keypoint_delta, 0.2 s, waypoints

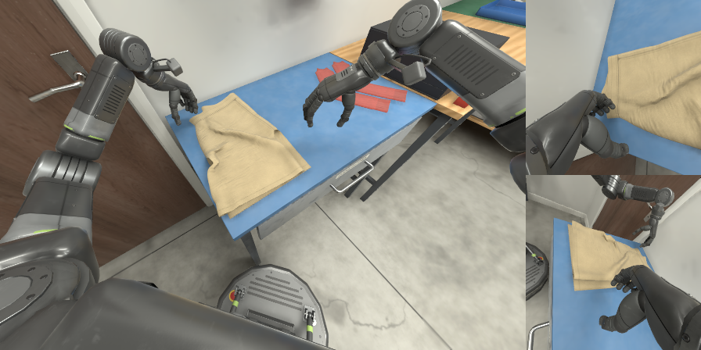R 156 320 379, 0 100 0, -99 0 11, 62, tips 15 8 124, 21 85 125, 4 85 126, -13 86 122, -28 88 109. L -272 370 495, -6 98 -20, -30 -21 -93, 72, tips 15 -3 124, 21 -90 126, 4 -91 125, -12 -91 122, -27 -92 108. Base. Head 15 48. Camera 604, -3 83 55, 100 4 0

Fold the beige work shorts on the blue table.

R500500500495501501504501500t500500500i500500500m500500500r500500500l500500500 L496522517495493489498502495t500500500i500500500m500500500r500500500l500499500 B500500500
